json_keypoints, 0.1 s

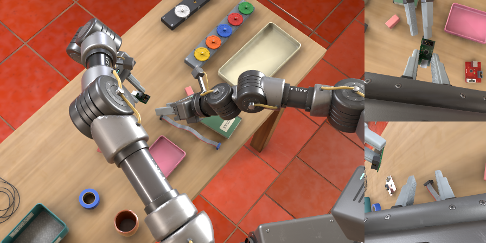R 569 279 35, 31 69 -65, 48 -71 -52, 38. L 596 353 97, -28 -52 -80, -76 63 -14, 24. Camera -38 358 1314, 40 -9 -91, -15 -99 2
{"right": {"points": [531.8, 196.2, 113.3, 555.3, 299.8, 50.3, 583.2, 258.8, 20.1]}, "left": {"points": [629.9, 415.5, 193.4, 579.0, 366.7, 93.8, 612.3, 338.9, 100.0]}}

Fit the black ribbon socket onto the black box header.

{"right": {"points": [520.2, 198.8, 108.5, 551.2, 298.6, 42.8, 585.0, 256.8, 20.8]}, "left": {"points": [629.9, 415.4, 193.4, 588.1, 359.1, 95.4, 603.4, 346.4, 98.3]}}
